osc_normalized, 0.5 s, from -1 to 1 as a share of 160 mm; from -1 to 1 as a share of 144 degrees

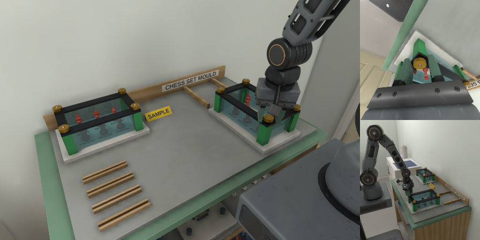R 336 -65 126, 7 -5 -100, 68 73 1, 36. Base. Camera 11 418 495, 70 -41 -58, -52 -85 -1

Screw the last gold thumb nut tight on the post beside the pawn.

[0.014, -0.010, 0.015, 0.011, 0.019, 0.077, 0.22, 0.000, 0.000, 0.000]
